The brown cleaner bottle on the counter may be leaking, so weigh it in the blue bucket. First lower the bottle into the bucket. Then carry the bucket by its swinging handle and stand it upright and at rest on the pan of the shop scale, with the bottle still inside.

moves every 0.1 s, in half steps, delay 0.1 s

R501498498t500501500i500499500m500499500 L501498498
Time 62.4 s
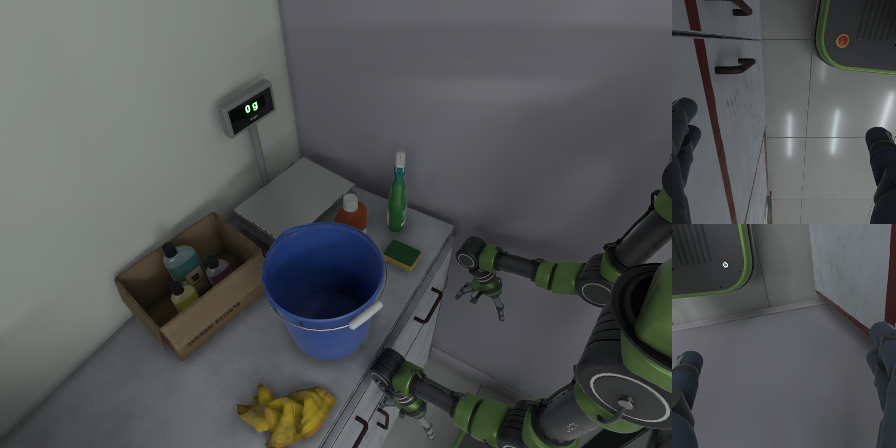C548 R599817443500600500422500562126t500425646i512574647m488574647e648729404 L530817356500600500579500438126t500575645i512426647m488426647e579729317

R501496498502498501500t500509500i500491500m500491500
R499494497503494503500t500512500i500488500m500488500
R497486497508486508500t500511500i500489500m500489500
R493480495510478511500t500510499i500490499m500490499
R492470494514472513500t500511500i500489500m500489500
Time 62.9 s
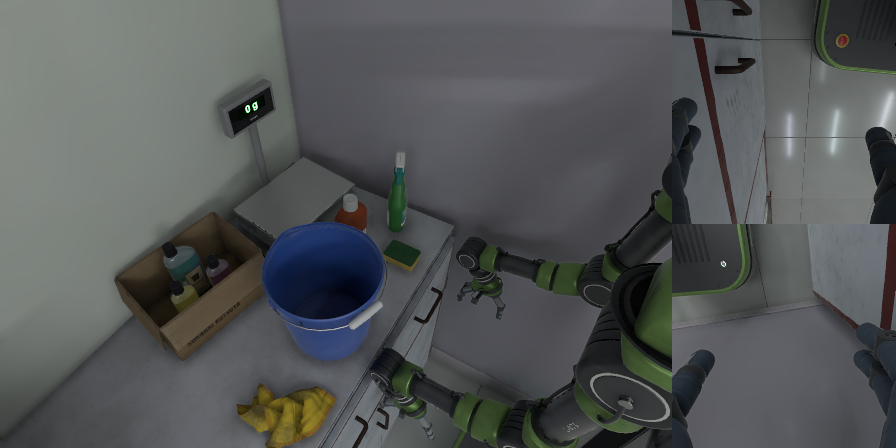C548 R598816442498600502420498559109t500436646i512562647m488562647e649729403 L530817356500600500579500438126t500575645i512426647m488426647e579729317

R488462493518466514500t500511500i500489500m500489500 L503500499
R486454492520460515500t500512500i500488500m500488500
R484448491520458515500t500503500i500498500m500498500
R482444492518456514500t500512500i500491500m500491500
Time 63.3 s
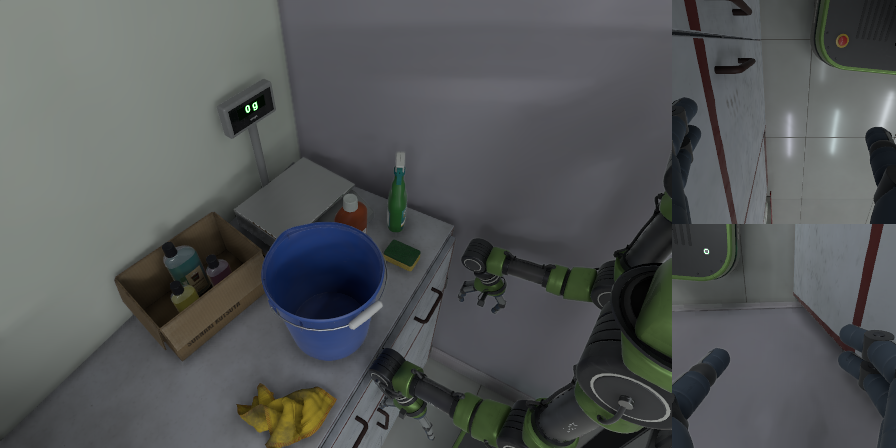C548 R596810442490599510411487543083t500449646i512549647m488549647e655729398 L530817356500600500579500438126t500575645i512426647m488426647e579729317

R481438494518456514500t500501500i500499500m500499500
R476434494517456512500t500511499i500491499m500491499
R473430497518456510500t500499500i500499500m500499500
R469426497516454507500t500499500
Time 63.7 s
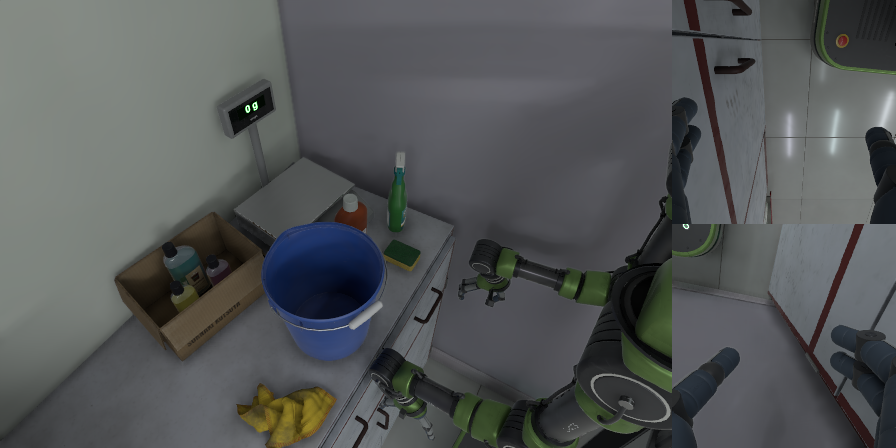C548 R592799441478596516404475514067t500458646i512542646m488542646e663729394 L530817356500600500579500438126t500575645i512426647m488426647e579729317

R463422499516454507500i500502500m500502500
R456418500517454505500
R453414503517454505500i500501500m500501500
R446412503516454503500
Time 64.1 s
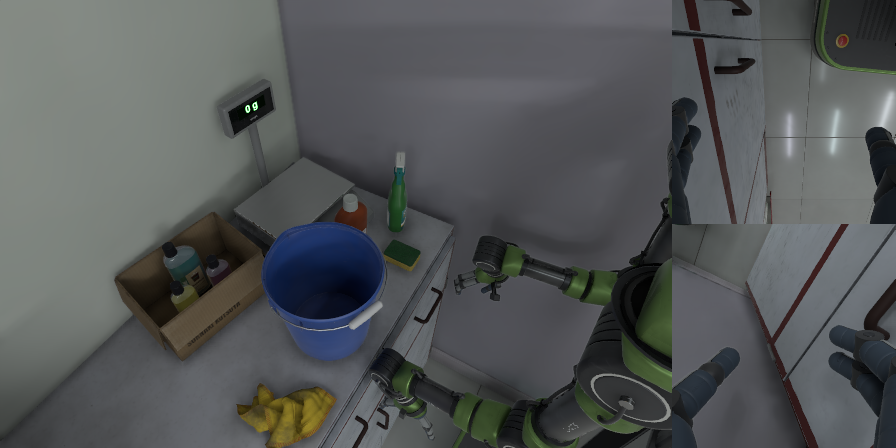C548 R585786441469594518405472486071t500456646i512543647m488543647e664729394 L530817356500600500579500438126t500575645i512426647m488426647e579729317

R444410504516454503500
R438410506516454503500
R436408507516454503500
R434408510517454501500
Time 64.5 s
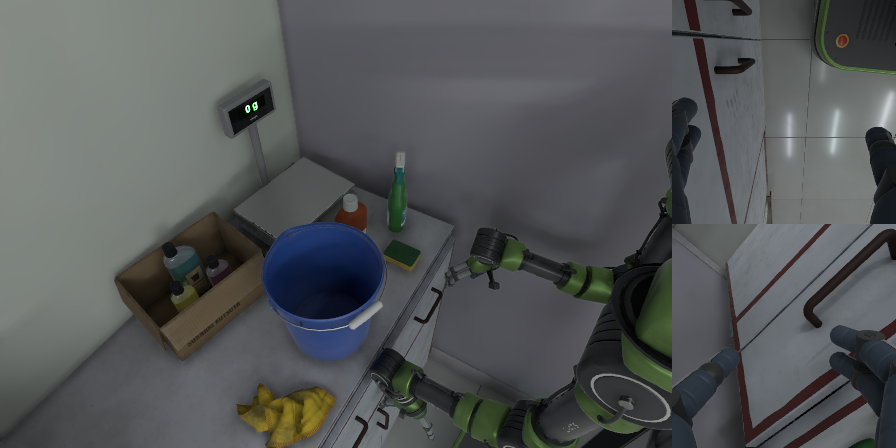C548 R576773442464592518412472462071t500455646i512544647m488544647e661729396 L530817356500600500579500438126t500575645i512426647m488426647e579729317

R432408511517454501500
R432408511519454502500
R429408512519454502500
R429408512519454502500
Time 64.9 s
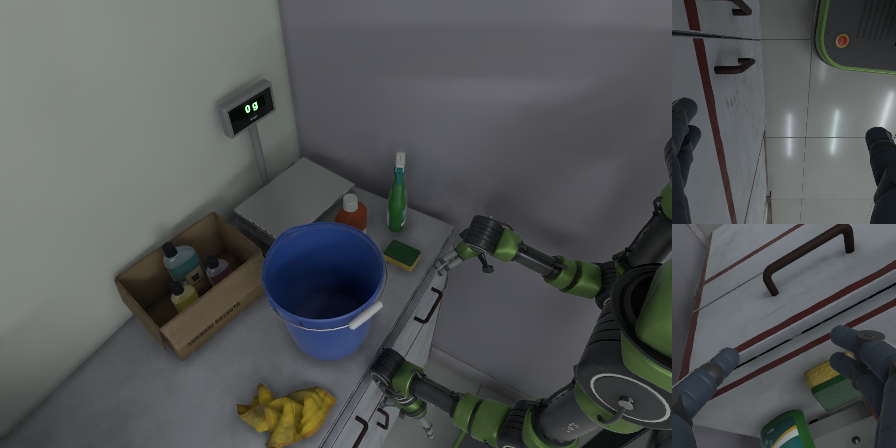C548 R565758444459590516425477438071t500455646i512544647m488544647e653729399 L530817356500600500579500438126t500575645i512426647m488426647e579729317

R428408514517454501500
R428408514517454501500
R428406514517454501500
R426406513519454502500
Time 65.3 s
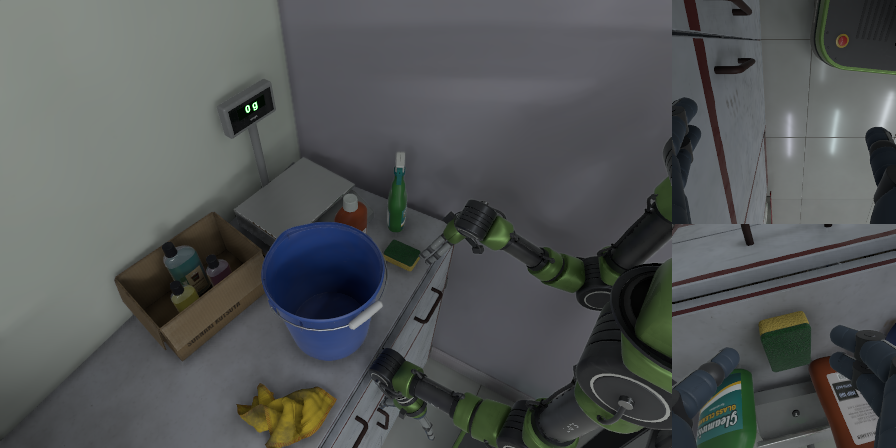C548 R552743446455588513445484418071t500455646i512544647m488544647e642729402 L530817356500600500579500438126t500575645i512426647m488426647e579729317

R426406515518454504500
R426408515518454504500
R427408518516454503500
R427408518517454501500
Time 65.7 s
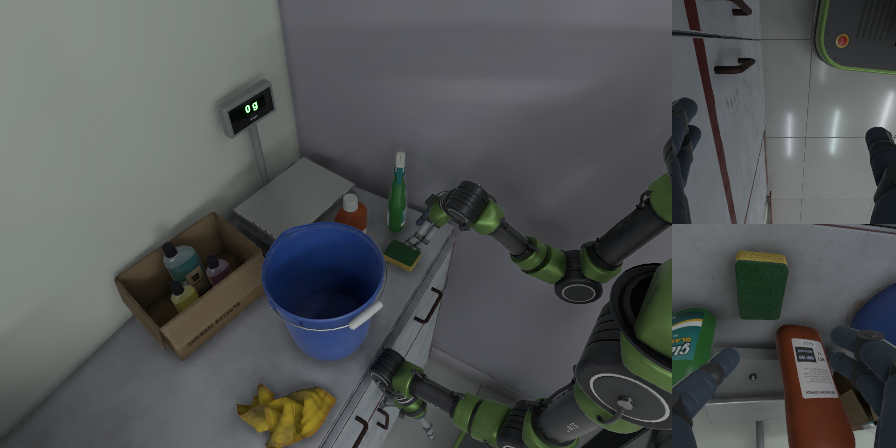C548 R540728448451587509469493405071t500455646i512544647m488544647e630726406 L530817356500600500579500438126t500575645i512426647m488426647e579729317

R427408518519454502500
R426408520519454502500
R425410522518454504500
R425410522516454503500
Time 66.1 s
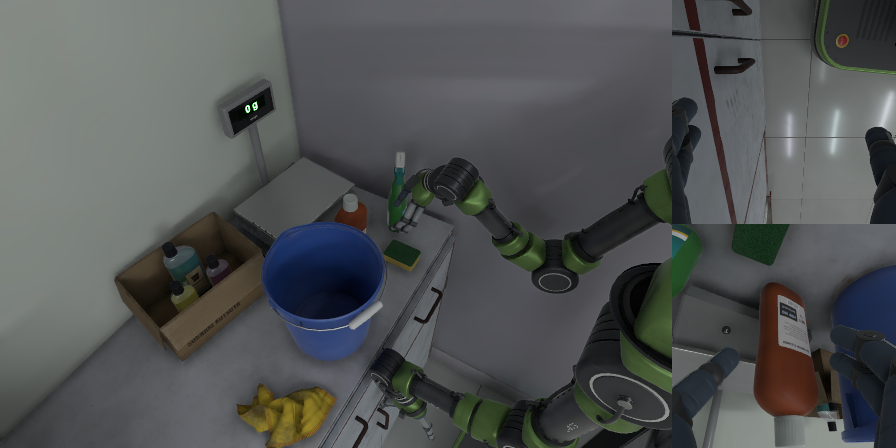C548 R525711452449586504498504400071t500455646i512544647m488544647e614719412 L530817356500600500579500438126t500575645i512426647m488426647e579729317

R425414522516454503500
R430420520516458503500
R435430518514462502500
R449444512513470501500
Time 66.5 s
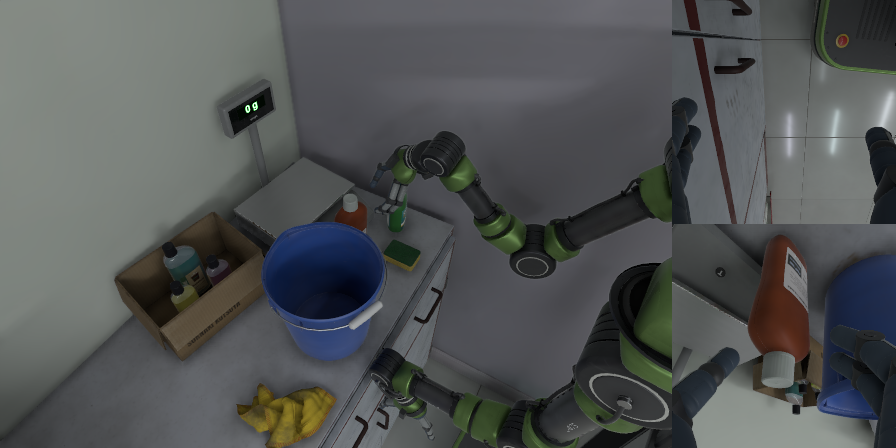C548 R514699455448585499521512403071t500455646i512544647m488544647e605713417 L530817356500600500579500438126t500575645i512426647m488426647e579729317

R462458507508478501500
R478474506505486502500
R490486502
hold
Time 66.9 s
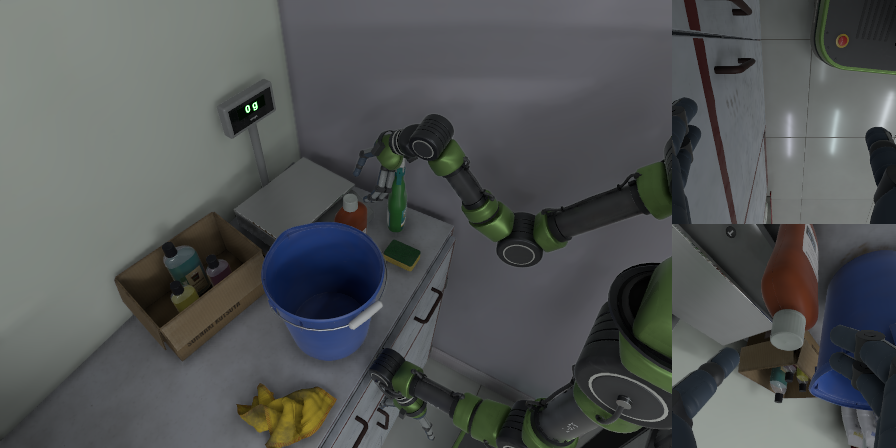C548 R506691457448585496535517408071t500455646i512544647m488544647e598707421 L530817356500600500579500438126t500575645i512426647m488426647e580729317

hold
R503498499500500500500
hold
R501500498t500505500i500495500m500495500
R497508497
R492518494i500495500m500495500
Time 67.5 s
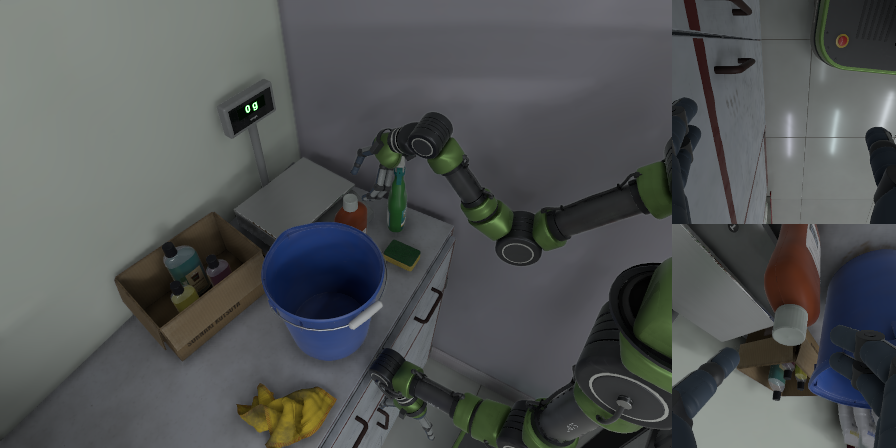C548 R505690457448585496536518409067t500457646i512542647m488542647e598707421 L530817356500600500579500438126t500575645i512426647m488426647e579729317

R486532492t500505500i500495500m500495500
R480540491t500505500i500495500m500495500
R477544492t500505500i500495500m500495500
R477544492t500505500i500495500m500495500
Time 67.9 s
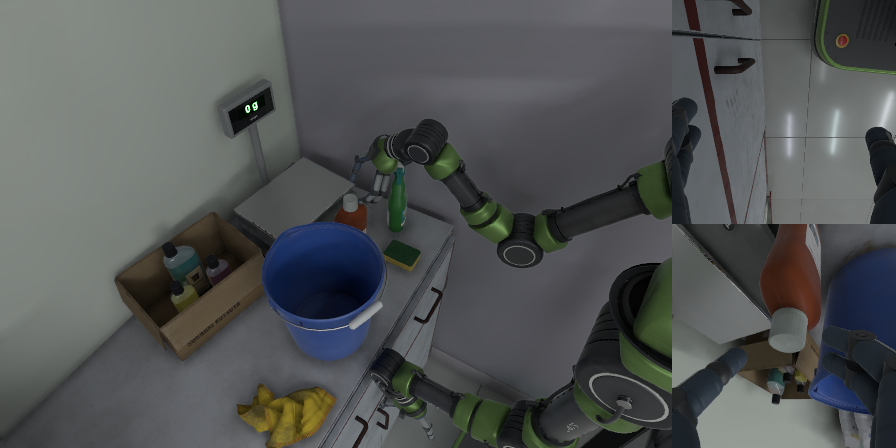C548 R503695456448585496536518408057t500462646i512537647m488537647e598708420 L530817356500600500579500438126t500575645i512426647m488426647e579729317

R481538494t500505500i500495500m500495500
R486528496t500505500i500495500m500495500
R493516497t500506500i500495500m500495500
Rt500506500i500495500m500495500
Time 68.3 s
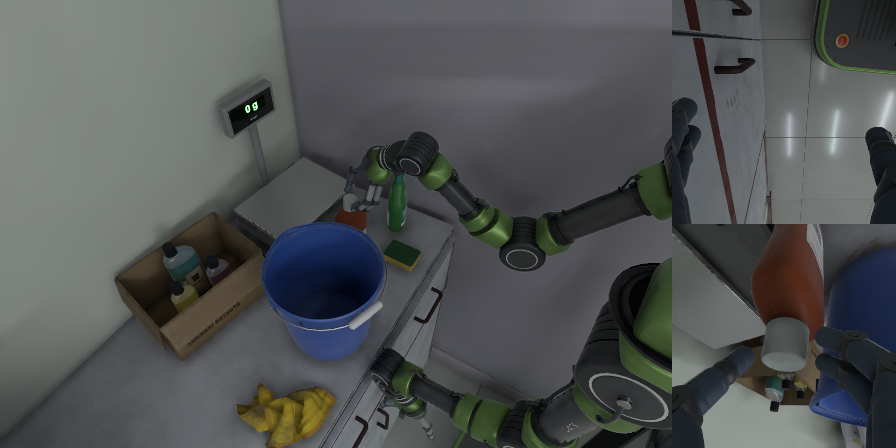C548 R499701455448585496536518409046t500468646i512531647m488531647e599709418 L530817356500600500579500438126t500575645i512426647m488426647e579729317

Rt500506500i500494500m500494500
Rt500501500i500494500m500494500
Ri500494500m500494500
Ri500494500m500494500
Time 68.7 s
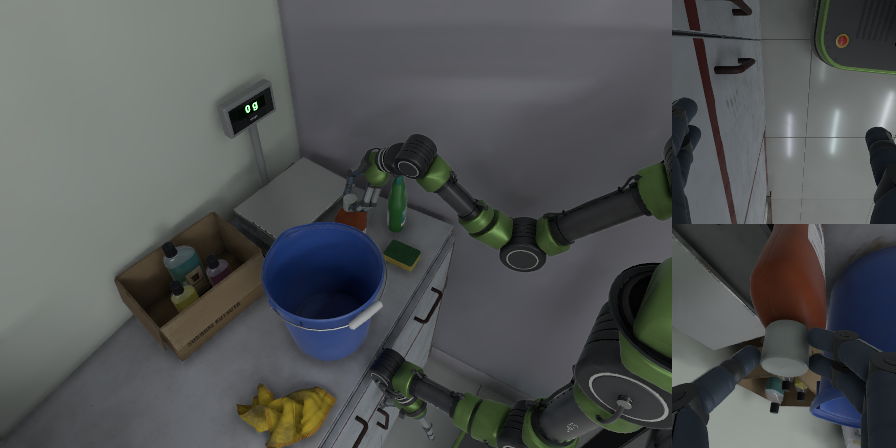C548 R498702455448585496536518408035t500473646i512525647m488525647e599709418 L530817356500600500579500438126t500575645i512426647m488426647e580729317

Rt500507498i500496499m500496499
R502498501t500518494i500489496m500490496
Rt500528489i500482493m500483493
Rt500528488i500480492m500481492
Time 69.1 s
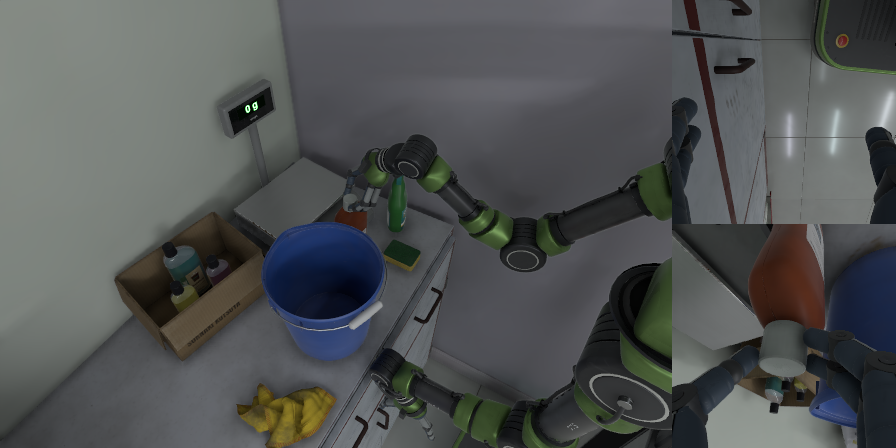C548 R498703455448585496536518408032t500473645i512523647m488522647e599709418 L530817356500600500579500438126t500575645i512426647m488426647e580729317

Rt500527489m500480493
hold
Rt500526490
hold
hold
hold
R505494498
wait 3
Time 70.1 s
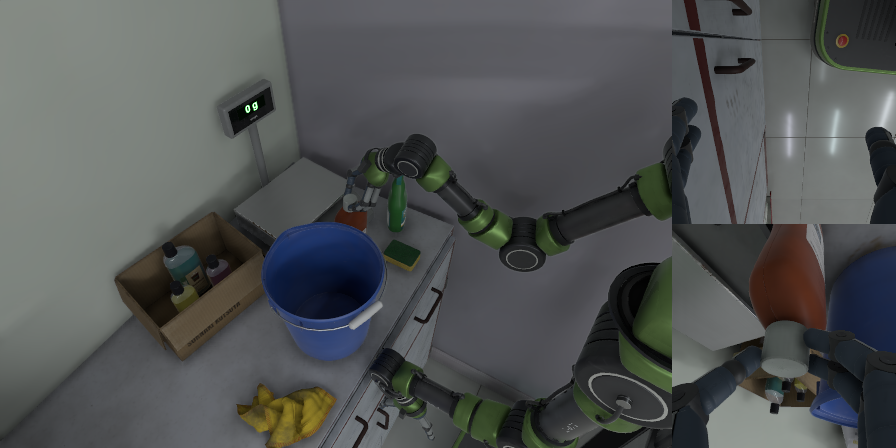C548 R498703455448585496536517408030t500475645i512523646m488523646e599709418 L530817356500600500579500438126t500575645i512426647m488426647e580729317

R508480497
R511464496
R514440493
R517416490t500524490i500479492m500478492
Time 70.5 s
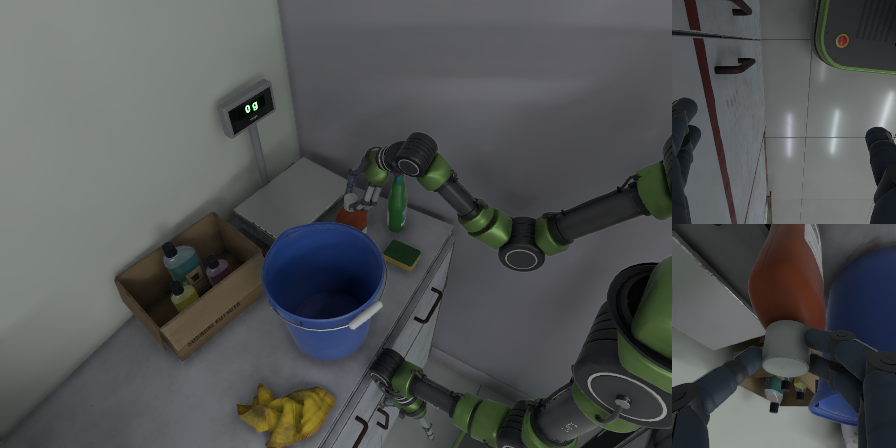C548 R499699455448585496536517408030t500476645i512523646m488523647e598709418 L530817356500600500579500438126t500575645i512426647m488426647e580729317

R525386487 L503498499
R528368486
R526356490
R525356493
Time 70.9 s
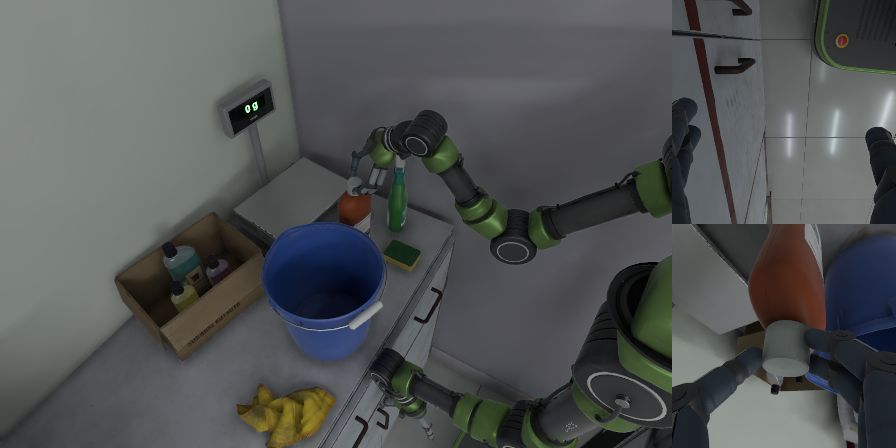C548 R502683453448585496536518408030t500476645i512523646m488523647e594704420 L530817356500600500579500438126t500575645i512426647m488426647e580729317

R521354498
R517354501
R514354502
R511354500
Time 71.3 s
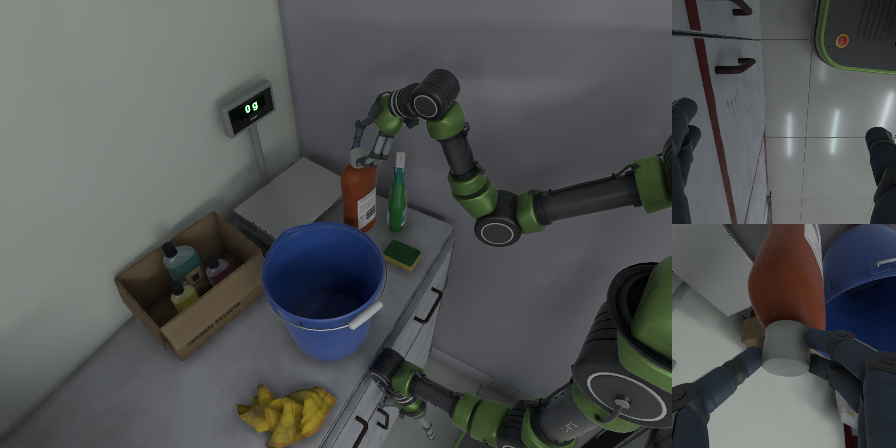C548 R504661453448585496536518408030t500476645i512523646m488523647e583692424 L530817356500600500579500438126t500575645i512426647m488426647e580729317

R506354492
R500356480
R488374453
R474396425
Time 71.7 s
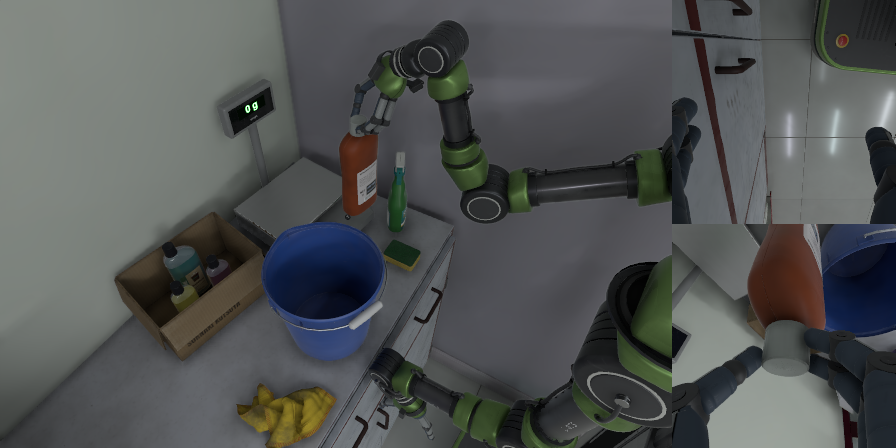C548 R504635451448585496536517408030t500476645i512523646m488523647e571670426 L530817356500600500579500438126t500575645i512426647m488426647e580729317

R459432399
R451460382
R448486375
R449498373
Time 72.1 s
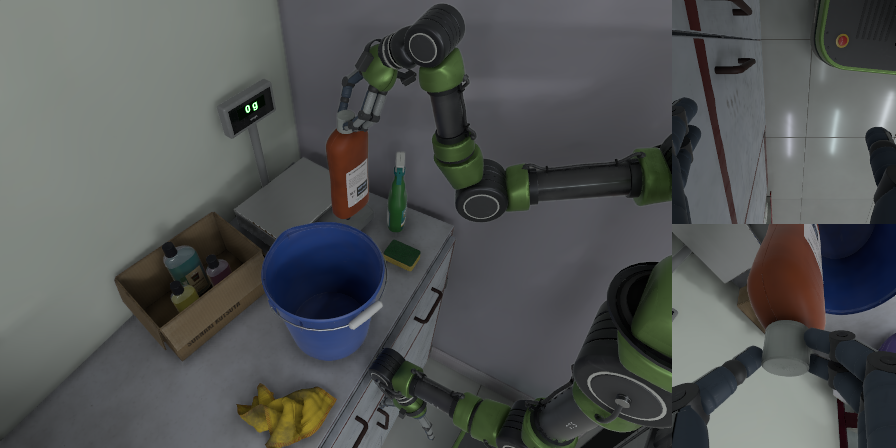C548 R495628433448586496536517408030t500476645i512523646m488523647e565662413 L530817356500600500579500438126t500575645i512426647m488426647e580729317

R450506375
R453508379
R459510390
R466508404
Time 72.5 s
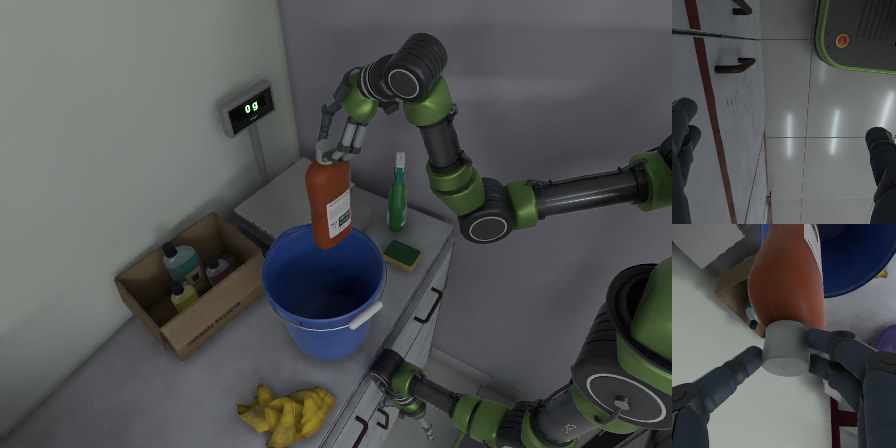C548 R487630415448586496536517408030t500476645i512523646m488523647e564661402 L530817356500600500579500438126t500575645i512426647m488426647e580729317

R476504426
R483500449499498502500
R493498471
Rt500523491i500478492m500477491
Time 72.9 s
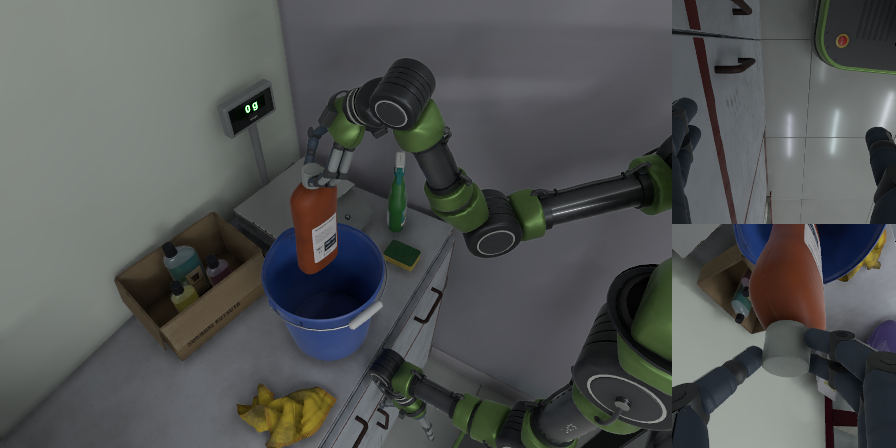C548 R482632403448585496537517409030t500476645i512523646m488523647e564660393 L530817356500600500579500438126t500575645i512426647m488426647e580729317

hold
hold
hold
hold
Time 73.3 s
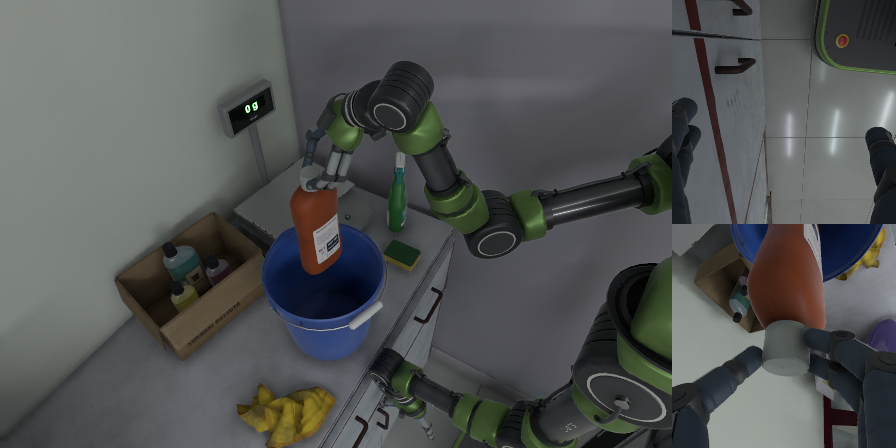C548 R481632402448585495537517409030t500476645i512523646m488523647e564660392 L530817356500600500579500438126t500575645i512426647m488426647e580729317

hold
hold
R509492500
hold
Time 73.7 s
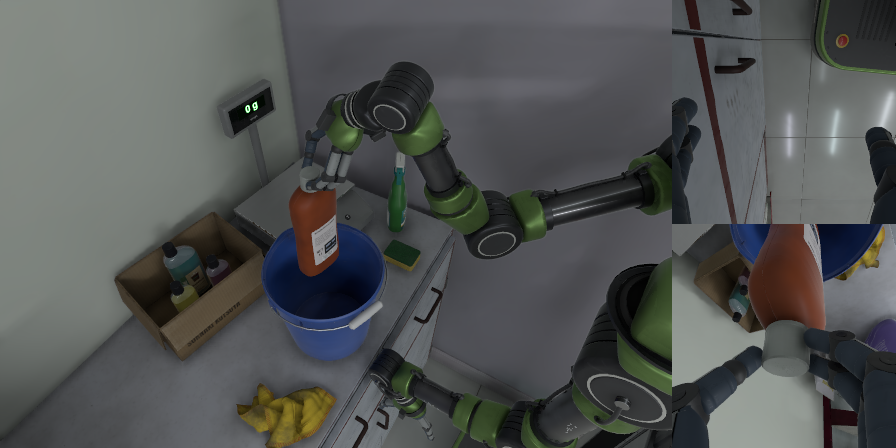C548 R481632402448585495537517409030t500476645i512523646m488523647e564660392 L530817356500600500579500438126t500575645i512426647m488426647e580729317

hold
hold
hold
R509506500
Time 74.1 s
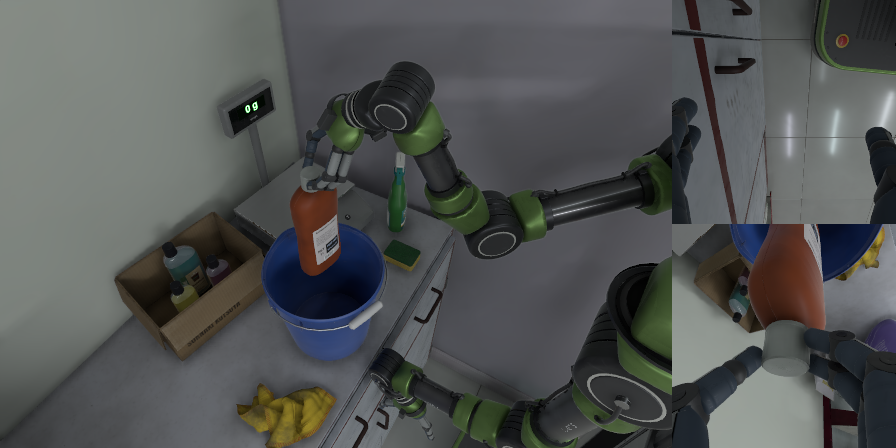C548 R481632402448585495537517409030t500476645i512523646m488523647e564660392 L530817356500600500579500438126t500575645i512426647m488426647e580729317

R509522500
R509550500
R507572499498500499500
R507596499496500498500
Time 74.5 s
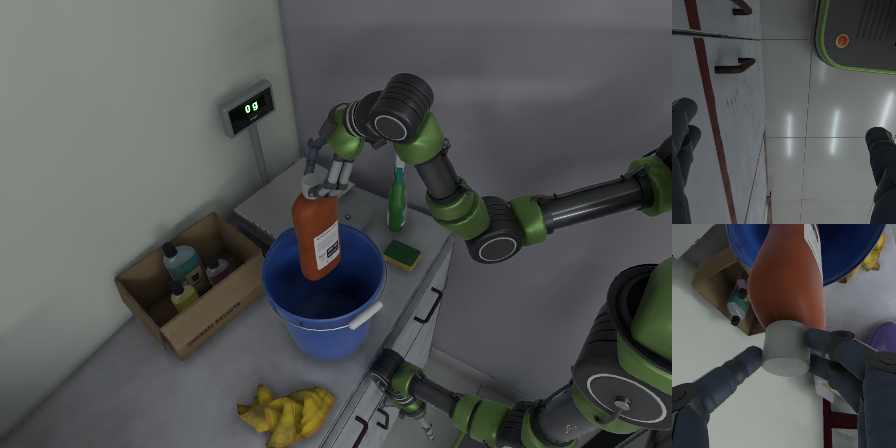C548 R482638402448585495537517409030t500476645i512523646m488523647e565664392 L530817356500600500579500438126t500575645i512426647m488426647e580729317

R507614499
R509626500496500498500
R508630501496500500500
R508630501
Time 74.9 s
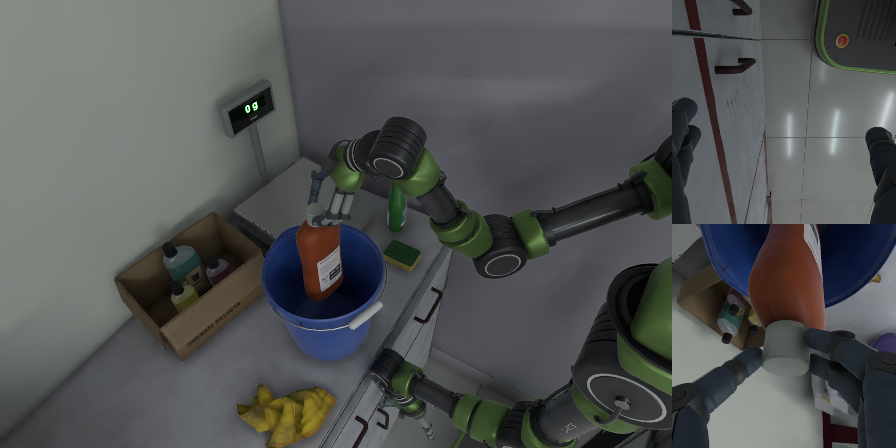C548 R482658401449586493537515408030t500476645i512523646m488523647e570678392 L530817356500600500579500438126t500575645i512426647m488426647e580729317

R506630501
R506628501
R507624499
R507610499
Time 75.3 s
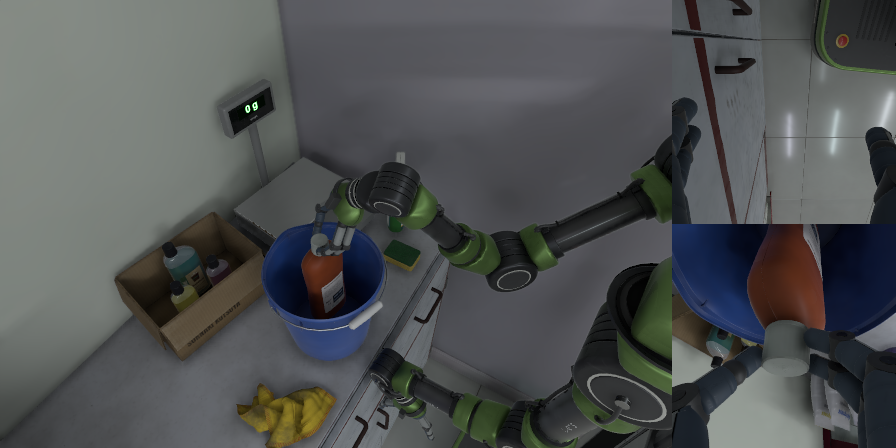C548 R482681401449586492537514408030t500476645i512523646m488523647e580692393 L530817356500600500579500438126t500575645i512426647m488426647e580729317

R507592499
R506568501
R508548501
R508530501
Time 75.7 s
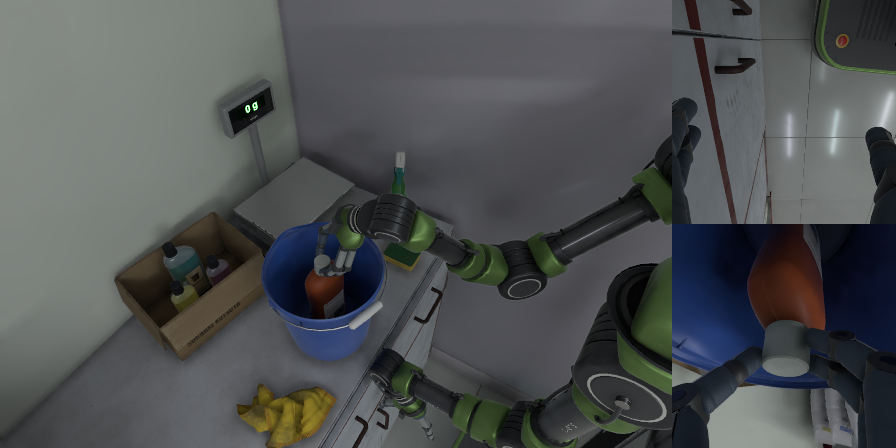C548 R482698401449586492537514408030t500476645i512523646m488523647e588702394 L530817356500600500579500438126t500575645i512426647m488426647e580729317

R506518501
R506506501t500523492m500476490
hold
hold
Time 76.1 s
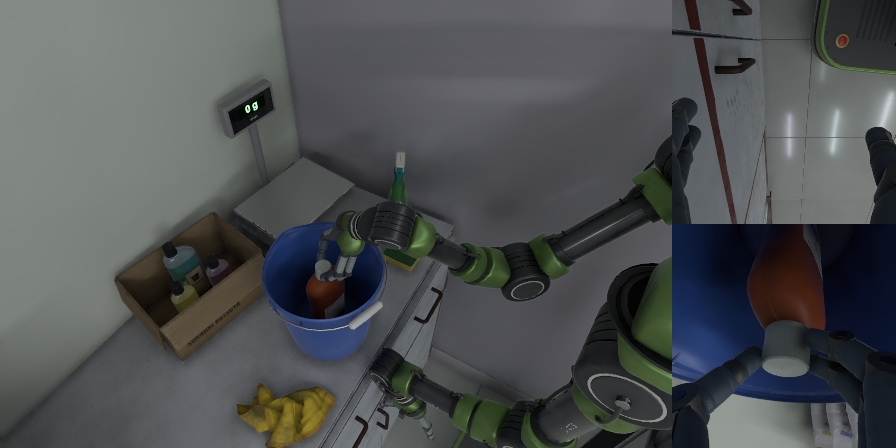C548 R482701401449586492537514408030t500476645i512523646m488523647e589703394 L530817356500600500579500438126t500575645i512426647m488426647e580729317

hold
hold
Rt500483501i500514501m500514501
Rt500477501i500516501m500516501
Rt500475501i500518502m500518502
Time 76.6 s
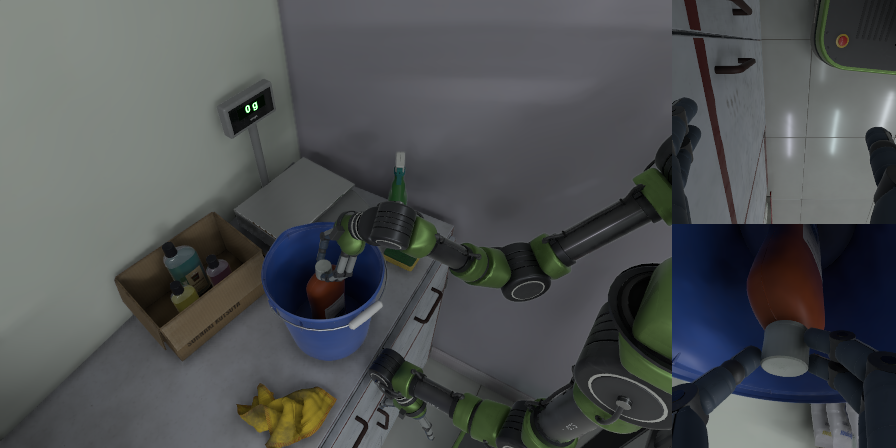C548 R482701401449585492537514408048t500465646i512530647m488530647e589703394 L530817356500600500579500438126t500575645i512426647m488426647e579729317

R503506499t500480498i500516500m500516500
Rt500495499i500511499m500511499
Rt500502499i500505498m500505498
Rt500506500i500501499m500501499
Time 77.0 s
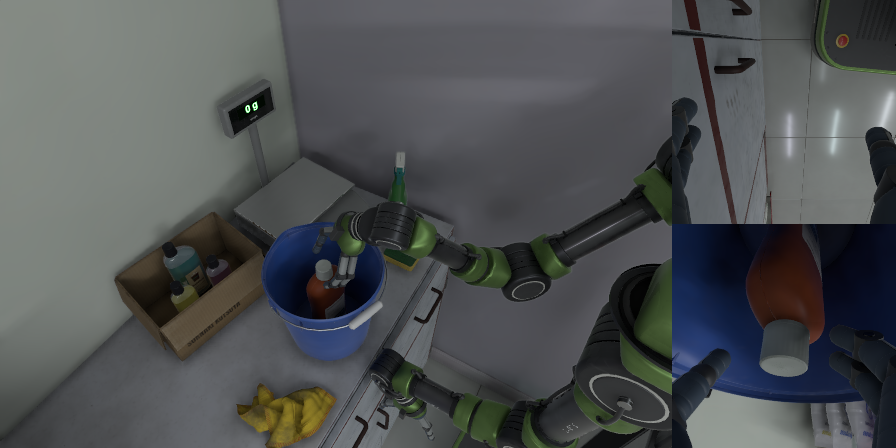C548 R482702401449586492537514408078t500449645i512545647m488545647e589703394 L530817356500600500579500438126t500575645i512426647m488426647e579729317

hold
Ri500499500
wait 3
R504498502
R503498503
hold
hold
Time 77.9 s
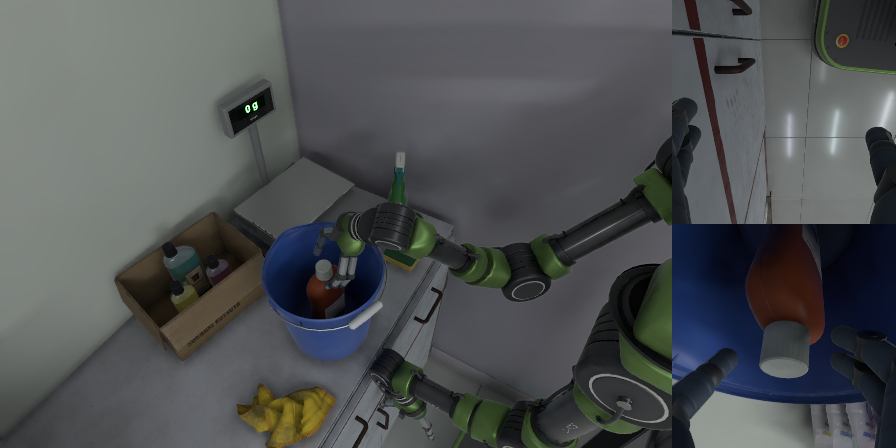C548 R482702401449586492537514408073t500454645i512544647m488545647e589703394 L530817356500600500579500438126t500575645i512426647m488426647e579729317

hold
R506486501t500501500
R510470498503500499500t500505500i500497500m500497500
R513446495510500498500t500501500i500499500m500499500
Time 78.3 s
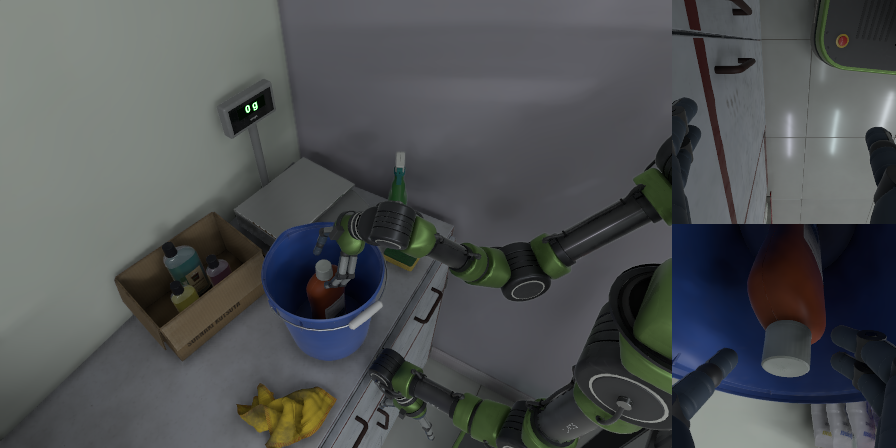C548 R482701402449586492537514408073t500455645i512544647m488545647e589703394 L530817356500600500579500438126t500575645i512426647m488426647e579729317

R517430490517498496500i500499500m500499500
R526422476528496495500
R536428463536496492500
R545444448543496493500
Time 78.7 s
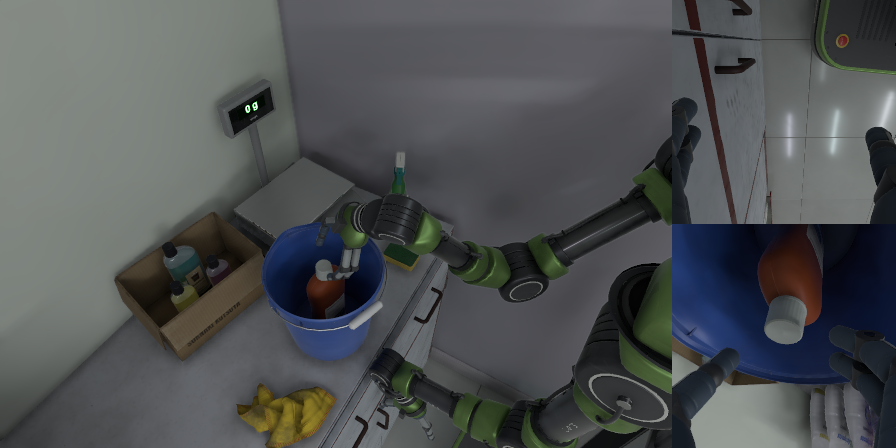C548 R485690400451587501539523411070t500456645i512543647m488543647e586700392 L530817356500600500579500438126t500575645i512426647m488426647e579729317

R551464435545496491500
R554482427545494491500
R556492426545494491500
R556502426545494491500
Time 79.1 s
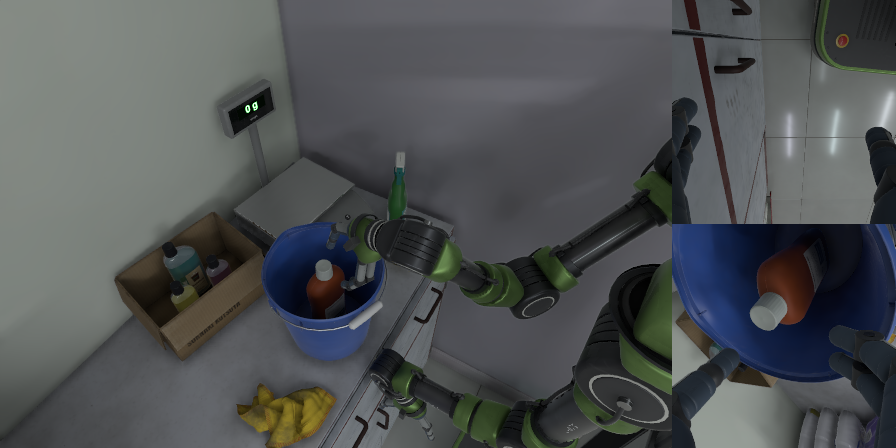C548 R492685389455587522543543420071t500456645i512543647m488543647e588700382 L530817356500600500579500438126t500575645i512426647m488426647e579729317

R556508428543496493500
R551516433540496494500
R546522440534496493500
R538524453527498494500
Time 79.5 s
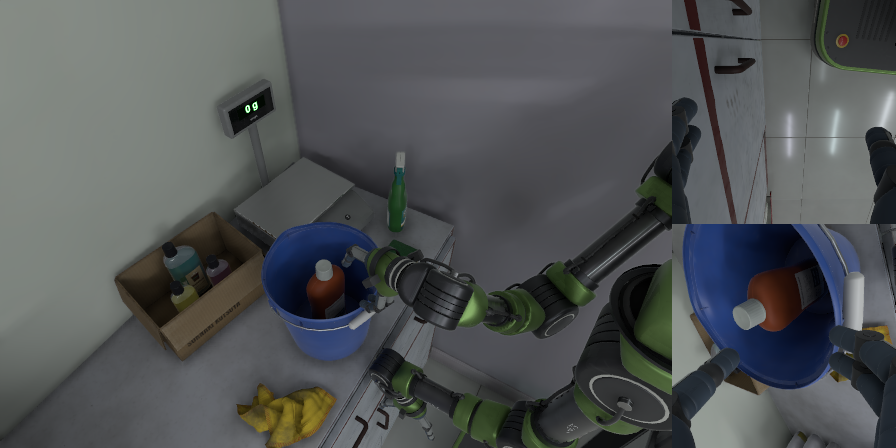C548 R501686378458581541547559434071t500456645i512543647m488543647e595703373 L530817356500600500579500438126t500575645i512426647m488426647e579729317

R528522466519498497500
R517514481
R510508491
hold
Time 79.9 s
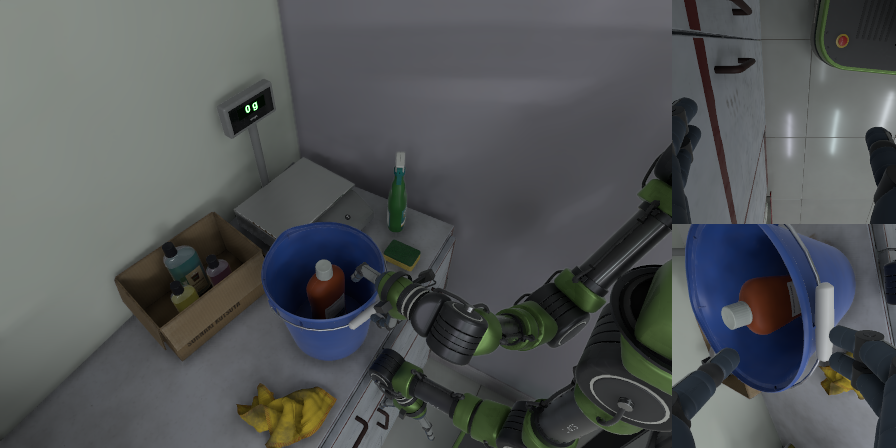C548 R505689373459577549549564441071t500456645i512543647m488543647e600706369 L530817356500600500579500438126t500575645i512426647m488426647e579729317

hold
hold
R502512501
R502528501501500498500
R501550503
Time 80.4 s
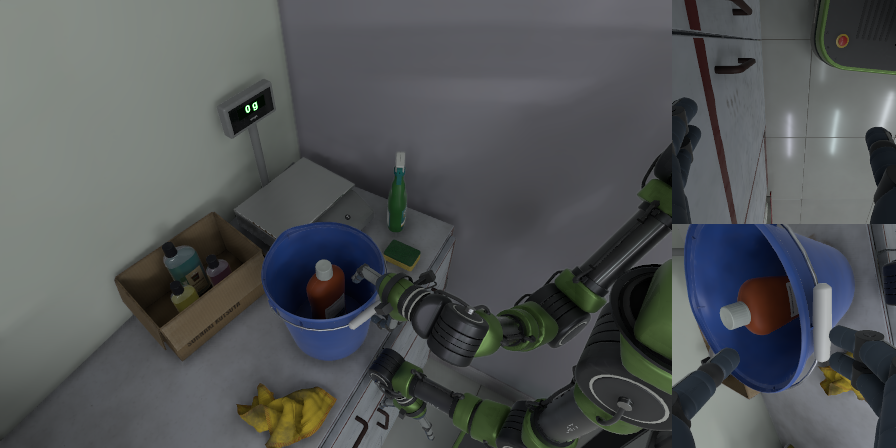C548 R505691372459577549549564441071t500456645i512543647m488543647e601707369 L530817356500600500579500438126t500575645i512426647m488426647e579729317

R501562503
R500570504
R499568508
R491556516
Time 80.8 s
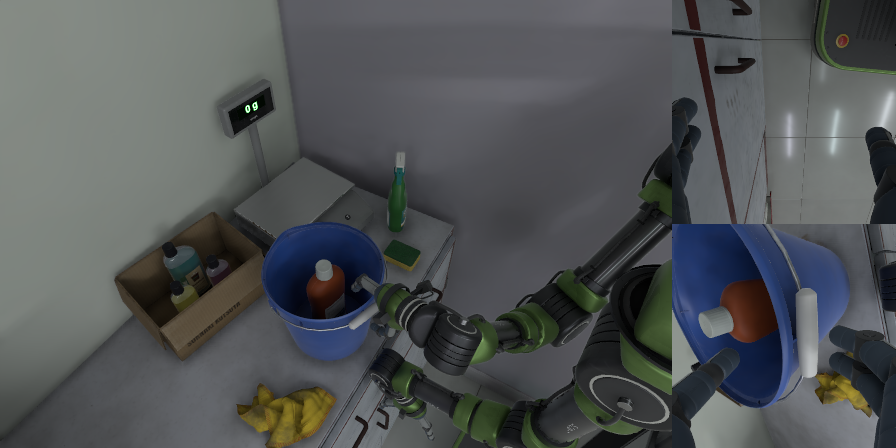C548 R505700373459577550549564441071t500456645i512543647m488543647e603709371 L530817356500600500579500438126t500575645i512426647m488426647e579729317

R486538522
R483512523
R486490522
R492472514
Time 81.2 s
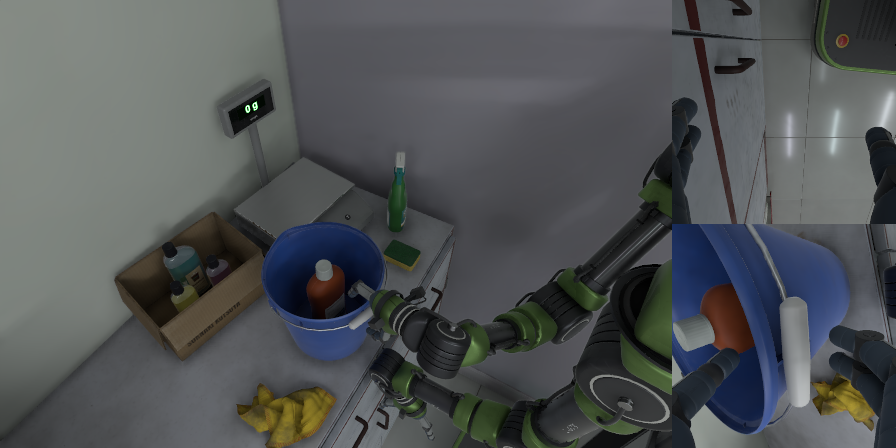C548 R502707376459577550550564441071t500456645i512543647m488543647e604711373 L530817356500600500579500438126t500575645i512426647m488426647e579729317

R499464508
R501458503
R504456502
R504454502m500499500
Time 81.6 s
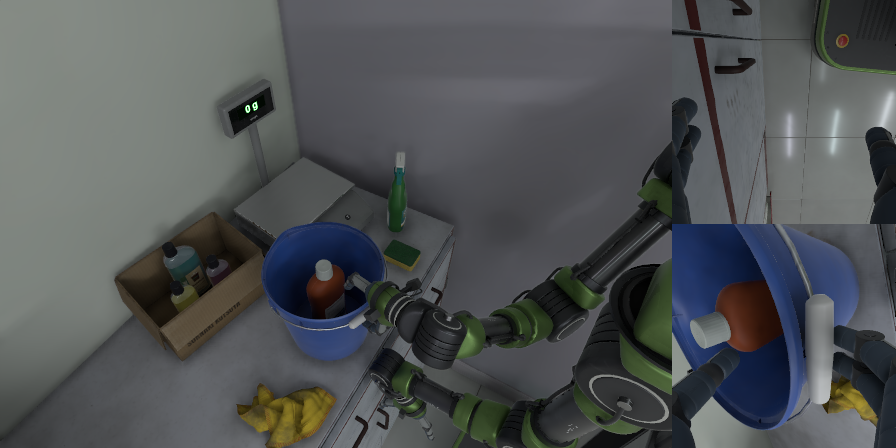C548 R501701378459577549550564441071t500456645i512544647m488544647e601709373 L530817356500600500579500438126t500575645i512426647m488426647e579729317

R502452501
R498448505i500499500
R495446511
R485446524
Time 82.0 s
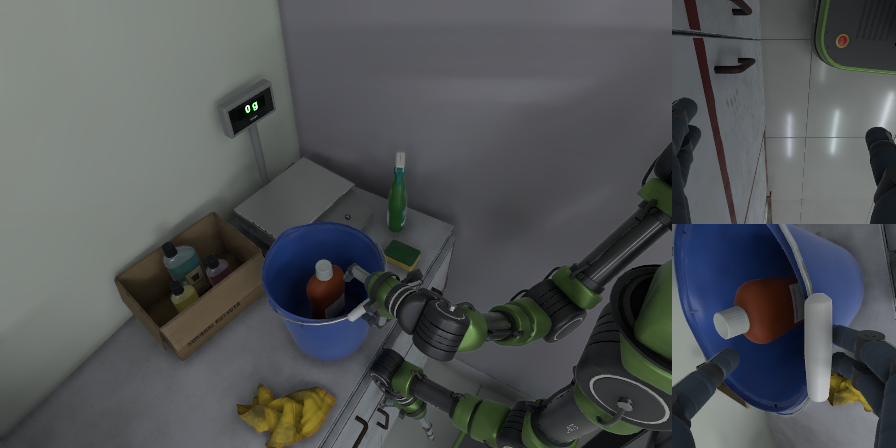C548 R500694378459577549550564441071t500456645i512544647m488544647e598706372 L530817356500600500579500438126t500575645i512426647m488426647e579729317

R472446538i500498500
R461444553m500498500
R454442560m500499500
R449440567
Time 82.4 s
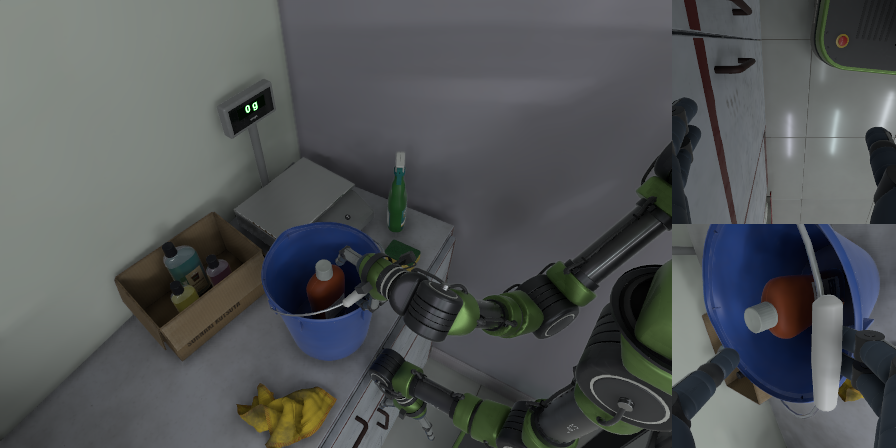C548 R496686383459577549550564441071t500456645i512543647m488543647e594703373 L530817356500600500579500438126t500575645i512426647m488426647e579729317

R446442568
R444448572
R444460574
R443472575
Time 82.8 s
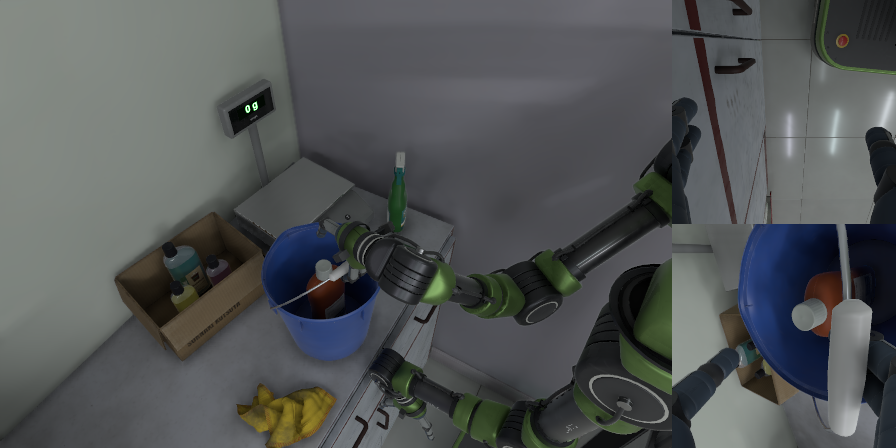C548 R485676396460577549550564441070t500456645i512543647m488543647e583694378 L530817356500600500579500438126t500575645i512426647m488426647e579729317

R447484571i500500501
R457492558i500501500
R469496541
R485498524
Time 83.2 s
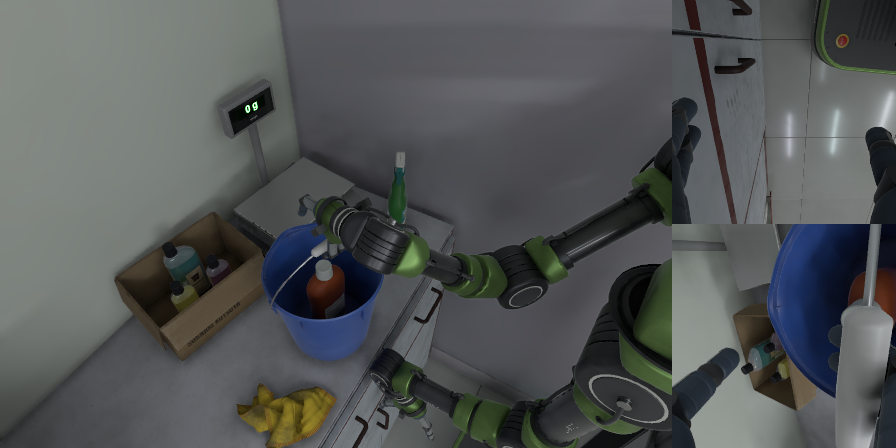C548 R477674406460577549550564441070t500456645i512543647m488543647e579690383 L530817356500600500579500438126t500575645i512426647m488426647e579729317

hold
hold
R504498502
hold
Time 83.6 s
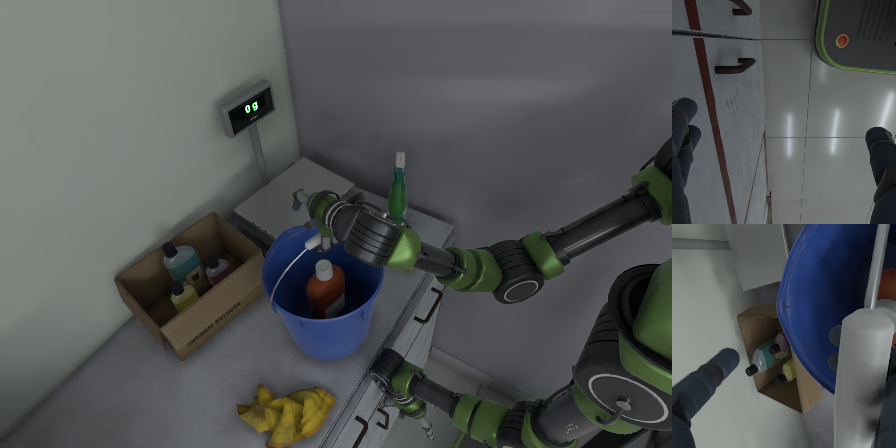C548 R475673409459577549550564441070t500456645i512543647m488543647e578688384 L530817356500600500579500438126t500575645i512426647m488426647e579729317

hold
Rt500518500i500485500m500485500
Rt500515502i500488501m500488501
Rt500522497i500488501m500488501
Rt500525492i500488500m500488500
